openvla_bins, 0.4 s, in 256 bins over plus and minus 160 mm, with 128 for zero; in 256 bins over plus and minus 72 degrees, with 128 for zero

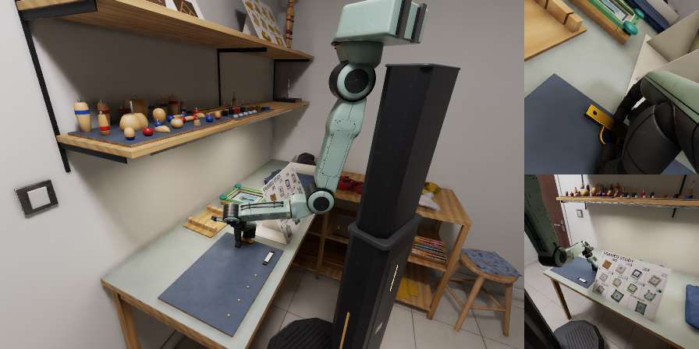R -89 324 1149, -2 93 37, 43 -33 84, 19, tips 22 30 129, 23 84 130, 8 53 77, -13 50 70. Base. Camera 741, 3 -93 -38

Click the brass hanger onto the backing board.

126 114 121 128 126 127 9 128 128 128 128 128 128 128 129 127 127 130 127 128 128 128
